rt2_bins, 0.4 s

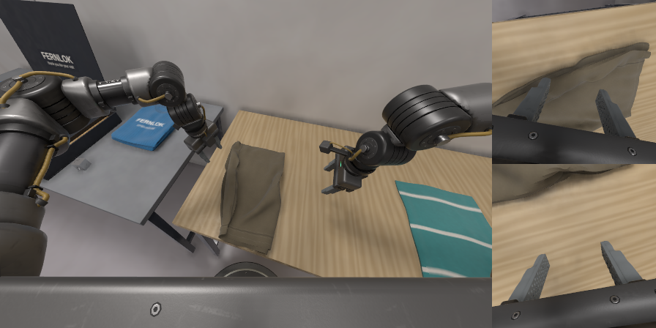R 410 -260 973, 25 10 -96, 93 -29 21, 71. L 547 128 949, 11 -20 -97, 78 -59 21, 62. Base. Head 0 52. Camera 125 0 1418, 62 0 -79, 0 -100 0

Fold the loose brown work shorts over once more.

0 128 128 128 128 128 128 91 107 113 113 143 122 78 127 128 128 128 128 128
